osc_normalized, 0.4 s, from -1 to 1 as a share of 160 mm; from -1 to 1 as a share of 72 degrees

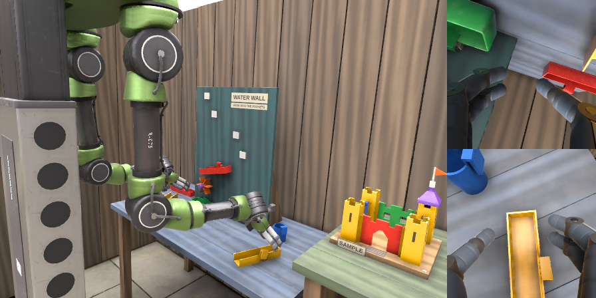R 538 -295 62, 54 -19 -82, -34 -94 0, 63, tips 0 -41 146, 12 39 146, -12 40 147. L 613 318 97, 76 -7 -64, -10 97 -22, 34, tips 0 26 146, 12 -25 147, -12 -25 147. Base. Camera -308 -829 588, 72 67 -18, 69 -72 4

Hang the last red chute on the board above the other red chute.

[0.000, 0.000, 0.000, 0.000, 0.000, 0.000, -0.01, 0.000, 0.000, 0.000, 0.000, 0.000, 0.000, 0.000, 0.000, 0.000, 0.463, 0.280, -0.088, 0.101, 0.090, -0.034, 0.46, 0.000, 0.000, 0.000, 0.000, 0.000, 0.000, 0.000, 0.000, 0.000, 0.000, 0.000, 0.000]
